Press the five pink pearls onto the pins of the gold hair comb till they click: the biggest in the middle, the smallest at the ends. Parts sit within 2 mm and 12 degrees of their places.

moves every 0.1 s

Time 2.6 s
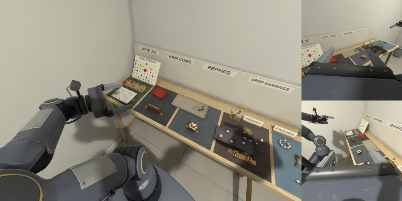C548 R603585284434532568573504568110e584541197 L477584334589511544543512411110e457545245

R512534515492516495500
R513537515492516495500
R512538515492516495500
R512540515492516495500
R512540514492516495500
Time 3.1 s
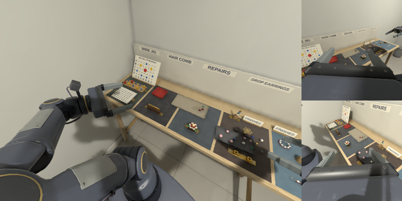C548 R609605292458547578589505545110e584541198 L477584334589511544543512411110e458545245

R513543514492516495500
R513545514492516496500
R513545513492515496500
R512542511493514496500
R510536509494512496500
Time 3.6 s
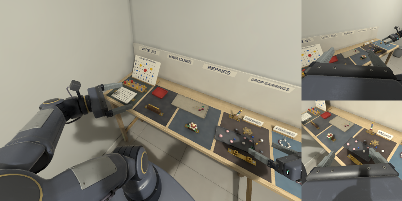C548 R616627299483560579598503519110e589543204 L477584334589511544543512411110e457545245

R507528507496509497500
R505520505497507498500
R503511502498504498500
R501505501499502499500
hold
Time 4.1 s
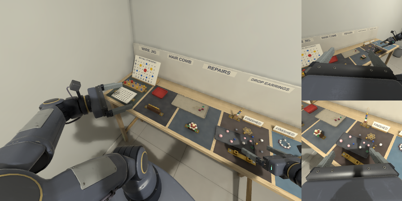C548 R618637301494564577600500508110e593545208 L477584334589511544543512411110e457545245

R500500500
hold
hold
R503501505500500500460
R508503512499500500460
R513505519499500500460
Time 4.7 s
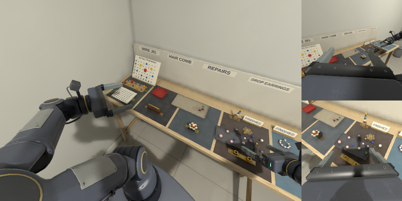C548 R620638303494564576600500508110e595546210 L477584334589511544543512411110e458545245

R518506525
R522509530499500499460
R525512534499500499460
R522516531499500500460
R516517524499500500465
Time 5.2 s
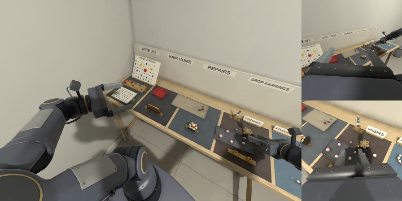C548 R631644318494566575600500508040e603553225 L477584334589511544543512411110e457545245

R509516516
R505513510
R502508504
R500505502
hold
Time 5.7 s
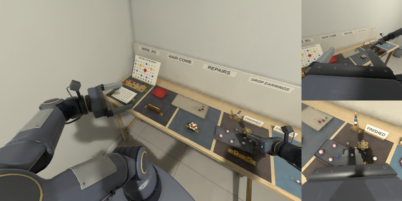C548 R634650324494566575600500508019e607558230 L477584334589511544543512411110e457545245

hold
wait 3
R499499498
hold
hold
hold
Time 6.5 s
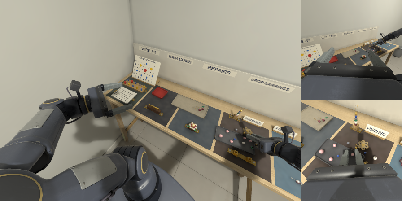C548 R634650324494566575600500508019e607558230 L477584334589511544543512411110e457545245

R499507502
R499514504
R499519505
R499518505
R499514503
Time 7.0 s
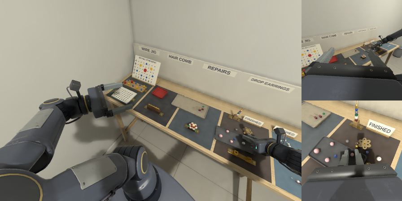C548 R633658326494566574600500508019e611563232 L477584334589511544543512411110e457545245

R500509501
R500504501
R500502500
R499501499
hold
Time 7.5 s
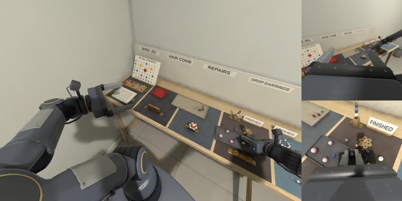C548 R633660326494566575600500508019e613565233 L477584334589511544543512411110e457545245

hold
hold
R500500500
R500501500
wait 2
R499499499
R499498500
hold
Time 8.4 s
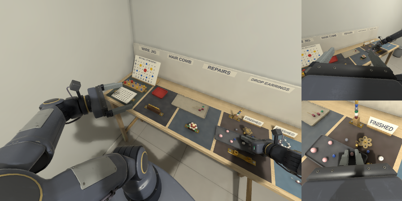C548 R633660326494566575600500508019e613565233 L477584334589511544543512411110e457545245

hold
hold
R500499499500500500481
hold
hold
hold
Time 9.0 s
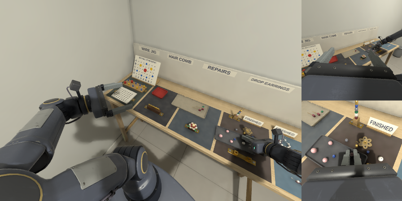C548 R633660326494566575600500508011e613565233 L477584334589511544543512411110e457545245

hold
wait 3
R499492499
R497483500
R491474502500497500500
R482469505500493500500
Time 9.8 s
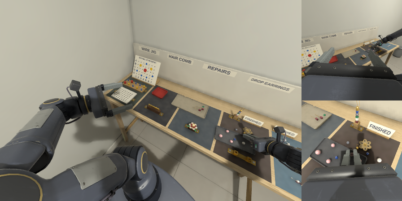C548 R632654327493566574600500509011e609561233 L477584334589511544543512411110e457545245

R470468510500490500500
R459471513500489500500
R452476515500488500500
R451481516500488500500
R448485517500488500500
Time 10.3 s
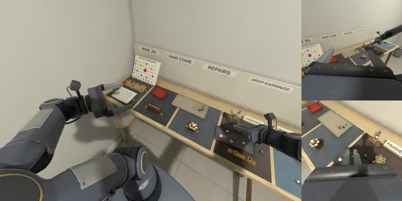C548 R614642333480566572596500526011e599553235 L477584334589511544543512411110e457545245

R447488517500488500500
R447490517500488500500
R448492517500488500500
R447493517500488500500
R446494517500487500500
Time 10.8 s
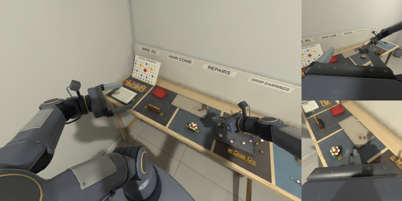C548 R585636343464567565588500548011e592551242 L477584334589511544543512411110e458545245

R447496517500488500500
R448498517501488500500
R447499517500488500500
R447499518500488500500
R447501517500488500500
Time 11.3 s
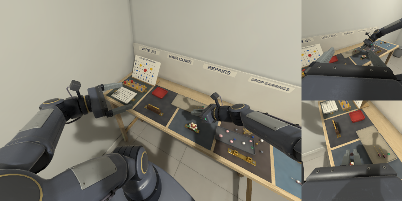C548 R557635352451567556575500566011e584553254 L477584334589511544543512411110e458545245

R448503517501488501500
R448504517501488501500
R451505517500489500500
R457507515500490500500
R463509513500491500500
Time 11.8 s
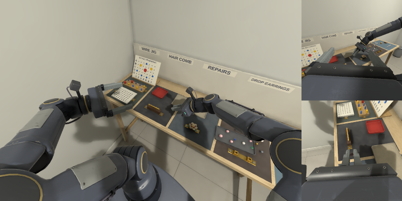C548 R531638362440567544559500580011e574561268 L477584334589511544543512411110e458545245

R474508510501493500500
R482506507501496500500
R490504504
R495503501
R498501500500500500500
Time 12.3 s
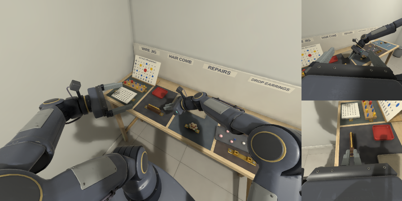C548 R522642365437567540554500584011e570566273 L477584334589511544543512411110e458545245

hold
hold
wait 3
R501499498
R502499498
hold
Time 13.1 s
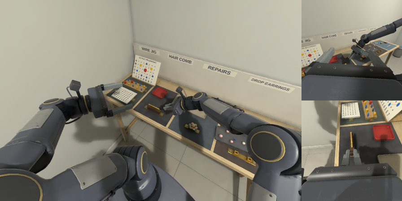C548 R522642365437567540554500584011e570566273 L477584334589511544543512411110e458545245

hold
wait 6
R494499502
R488500507
R480503512
R476506514
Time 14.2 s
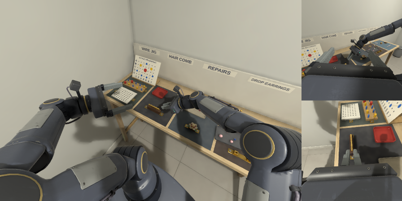C548 R518642368437567540554500584011e567568276 L477584334589511544543512411110e458545245

R479508512
R486507508
R494505503
R497503501
R499501499
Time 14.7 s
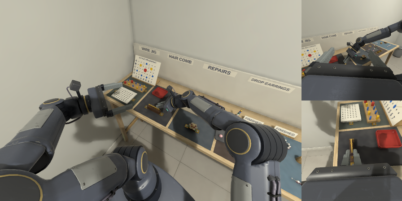C548 R511646373437567540554500584011e562572280 L477584334589511544543512411110e458545245

R500500499
hold
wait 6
R500503499
R500506499
R501506499
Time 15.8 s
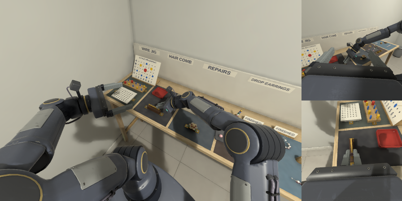C548 R511648373437567540554500584011e562573280 L477584334589511544543512411110e458545245

R501504499
hold
hold
R500499499
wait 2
R500501499
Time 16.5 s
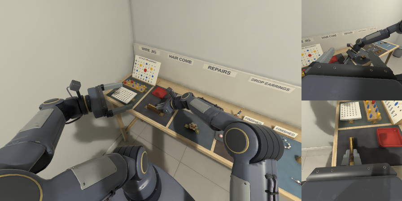C548 R511649373437567540554500584011e562574281 L477584334589511544543512411110e458545245

R500503498
hold
hold
hold
R501503499
R500506499
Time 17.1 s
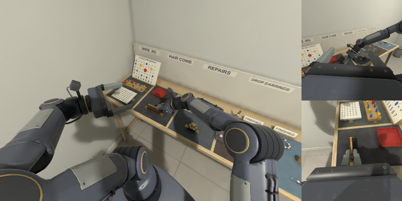C548 R511649373437566540554500584011e563574281 L477584334589511544543512411110e458545245

R500507499
R500508499
hold
hold
R500504499
R500500499499500499510
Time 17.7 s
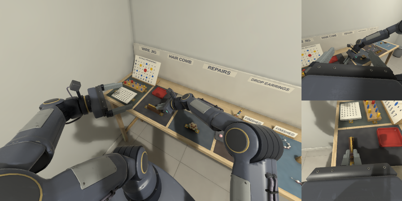C548 R511650373437566541554500584011e563574282 L477584334589511544543512411110e458545245

R500500499499500499509
R500499499
hold
hold
hold
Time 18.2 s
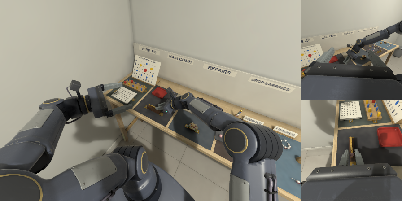C548 R511650373437567540554500584020e562574281 L477584334589511544543512411110e458545245

hold
hold
hold
hold
hold
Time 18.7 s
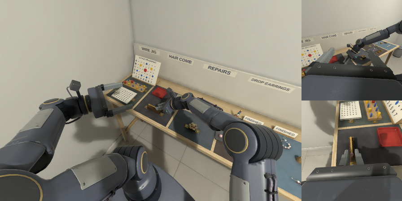C548 R511650373437567540554500584020e562574281 L477584334589511544543512411110e458545245

hold
hold
hold
hold
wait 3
R501492498
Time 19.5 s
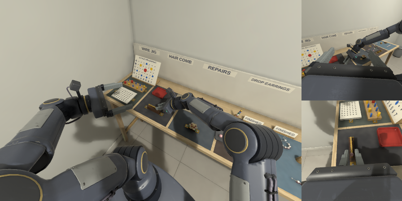C548 R511650373437567540554500584020e562574281 L477584334589511544543512411110e458545245

R505484496
R517481492501501500500
R530484486500503500500
R542486481500504500500
R549488478500505500500
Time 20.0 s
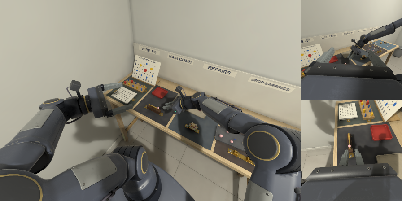C548 R525641367439567543558500582020e569566274 L477584334589511544543512411110e458545245

R553491477500505500500
R554493476500505500500
R552495476500505500500
R553496476500505500500
R552497476500505500500
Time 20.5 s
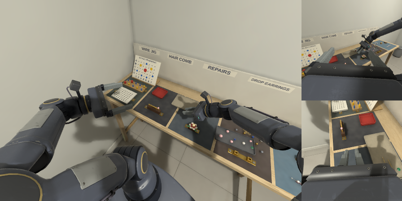C548 R552639355444566549565500576020e584559261 L477584334589511544543512411110e458545245

R553498476499505500500
R554499476499505500500
R554499476500505500500
R553500476500505500500
R552501477500505500500
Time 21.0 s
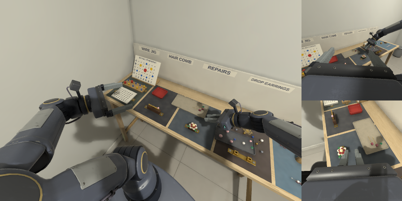C548 R580638343448567554572500569020e594556248 L477584334589511544543512411110e457545245

R553502477500505500500
R552502478500505500500
R553503478500505500500
R553504477500505500500
R553506477500505500500
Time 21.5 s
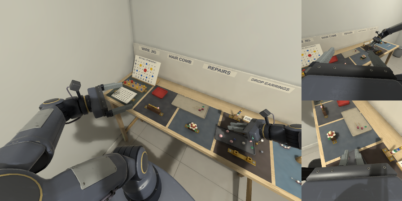C548 R608640331453566558578500562020e603558240 L477584334589511544543512411110e457545245

R553507478500506500500
R552509478500506499500
R551511479500505499500
R545513482500504500500
R537515486500504500500
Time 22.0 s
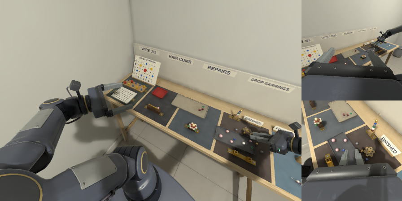C548 R632645322459567562583500556020e612565236 L477584334589511544543512411110e457545245

R524515492500503500500
R514514496
R506510499500501500500
R501506500
hold
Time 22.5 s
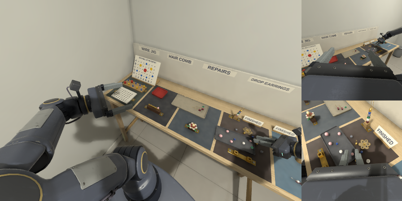C548 R640652319460567563585500553020e616571236 L477584334589511544543512411110e457545245

hold
hold
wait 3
R498499500
hold
hold
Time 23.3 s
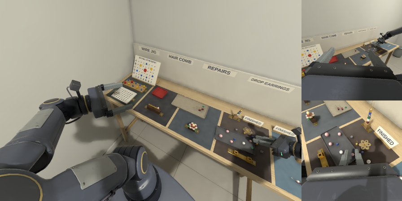C548 R639652320460567563585500553020e616570236 L477584334589511544543512411110e457545245

hold
R498506501
R497513504
R496517505
R497515505
R498511503
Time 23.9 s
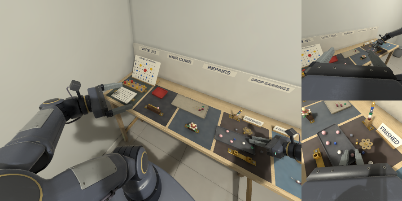C548 R638657321460567563585500553020e617574238 L477584334589511544543512411110e457545245

R499507501
R499505499
R499505499500500500480
hold
hold
hold
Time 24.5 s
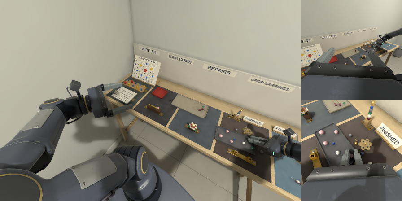C548 R639659323462567564585498553009e617575239 L477584334589511544543512411110e457545245

hold
hold
hold
R490505493
hold
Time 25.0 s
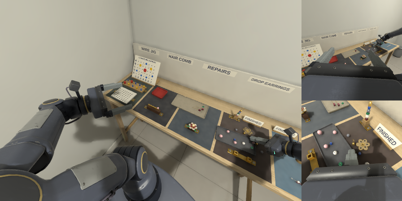C548 R640659323462567564585498553000e617575239 L476584334589511544543512411110e457545244

hold
hold
hold
hold
R492503495
R495501497
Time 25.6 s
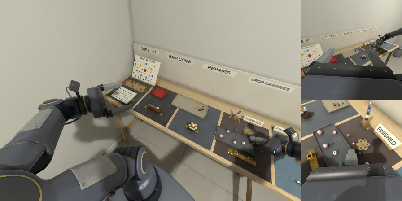C548 R640659323462567564585498553000e617575239 L476584334589511544543512411110e457545244

R497500498
R499499499
R499496499
R499493499499500501528
R499492499500498500500
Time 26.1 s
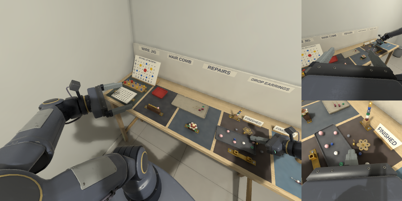C548 R640658324460567563585500553000e617576240 L477584334589511544543512411110e457545245

R500495499500496499500
R500495498500493499500
R499494497499490500500
R499493495499487500500
R499494494499485499500
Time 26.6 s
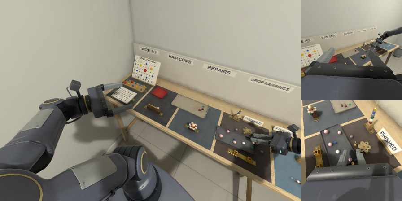C548 R640655323452568556576500565028e618578243 L477584334589511544543512411110e457545245

R501494493499484499500
R501494493499484499500
R502495493500486499500
R501496493500488500500
R501498494500491500500
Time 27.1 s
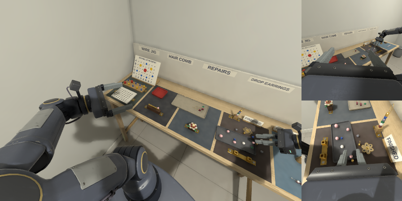C548 R641653320441569542558500581028e620586247 L477584334589511544543512411110e457545245

R501499496499494500500
R500499498500496499500
R499500499
R499500499500499500500
hold
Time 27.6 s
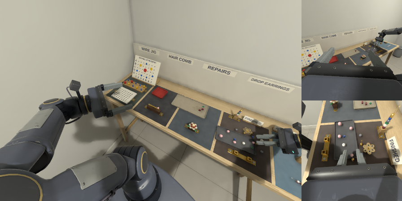C548 R641652319438569537551500586028e620589249 L477584334589511544543512411110e457545245

hold
hold
R497492500500500500495
R495486501500501500500
R492487504500506500500
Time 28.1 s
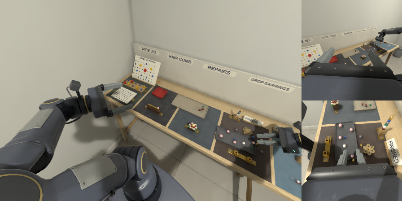C548 R641651319438569536551500586028e619587248 L477584334589511544543512411110e457545245

R490493505500511500500
R488496506501515500500
R487497507501517500500
R487497507501519500500
R487497507500520500500
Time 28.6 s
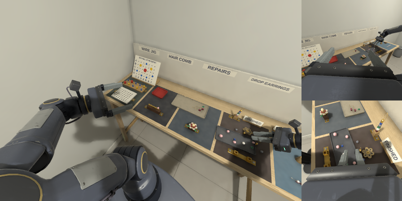C548 R635648323450569552572500569023e615573242 L477584334589511544543512411110e457545245

R488498506500519500500
R487498507501519500500
R488499506501519500500
R487498506501519500500
R488499506500519500500
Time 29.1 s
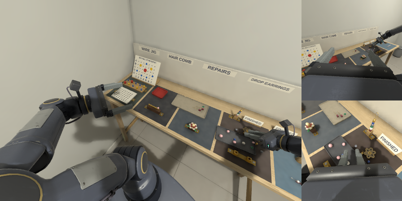C548 R629647326468568566590500544023e608561236 L477584334589511544543512411110e457545245

R488499507500519500500
R488500506501519499500
R489500506501519499500
R489500505501519500500
R489501506500519500500
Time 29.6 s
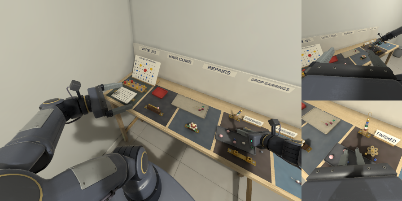C548 R623648330495567574600499507023e603555233 L477584334589511544543512411110e457545245

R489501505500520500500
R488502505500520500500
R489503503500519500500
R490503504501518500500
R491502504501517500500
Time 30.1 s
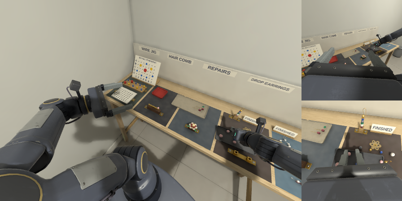C548 R617649332520567571596500473023e609560230 L477584334589511544543512411110e457545245

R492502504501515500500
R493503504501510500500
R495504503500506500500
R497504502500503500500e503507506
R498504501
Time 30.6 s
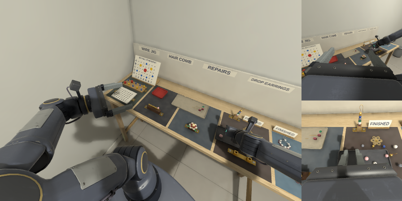C548 R614651334531567567590500457023e611564235 L477584334589511544543512411110e457545245

hold
hold
hold
R505499495
R510499489
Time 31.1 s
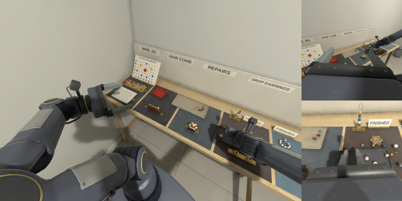C548 R615652333532567567590500457023e612565235 L477584334589511544543512411110e458545245

R516499482
R519500479499500500500
R518499482
R512499487
R507499491
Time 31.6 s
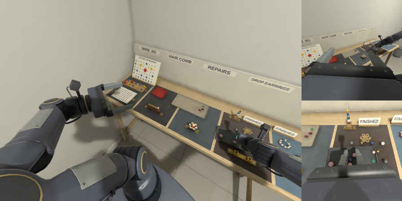C548 R622651326532567567590500457023e613563227 L477584334589511544543512411110e457545245

R504500495
hold
hold
hold
R501507501
R503514502
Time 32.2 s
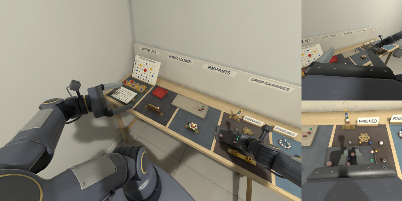C548 R624653325532567567590500457023e614563226 L477584334589511544543512411110e458545245

R504517503
R504515503
R502510502
R501506501
hold
